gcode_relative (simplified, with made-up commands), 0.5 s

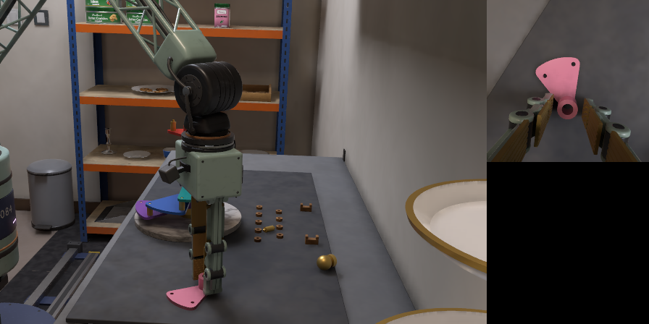R 765 -530 823, 0 0 -100, -45 89 0, 48. Base. Camera 853 -1413 1293, -3 96 -28, 100 4 3

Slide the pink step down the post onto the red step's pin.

G91 G1 X0.1 Y-0.7 Z-0.3 A0.0 B0.0 C0.0 S4.1
